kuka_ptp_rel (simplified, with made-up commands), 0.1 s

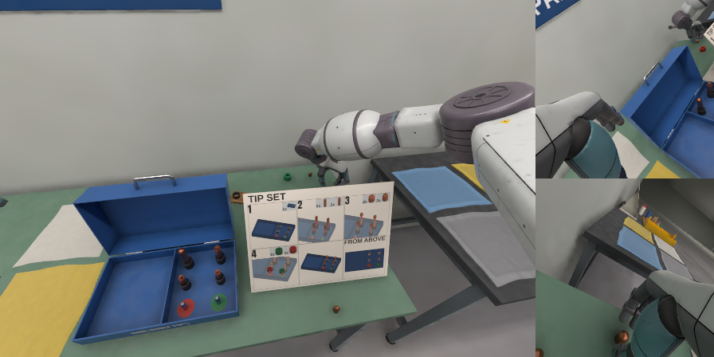R joints 115 35 -124 75 -104 91 -36, 789 -399 32, -3 -5 -100, -19 -98 5, 34, tips 21 30 153, 30 85 154, 6 86 154. L joints 79 110 -52 125 108 -52 -10, 487 496 357, 1 1 -100, -90 44 -1, 119, tips 22 14 152, 30 -130 154, 6 -130 154. Torso joints 479. Base. Head -10 42. Camera 199 -14 648, 73 -13 -67, -17 -98 0

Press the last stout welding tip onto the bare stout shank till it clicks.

R: PTP_REL {A1 -0.04, A2 -0.06, A3 0.00, A4 -0.11, A5 0.01, A6 -0.03, A7 -0.03}
R: GRIP(34.4)
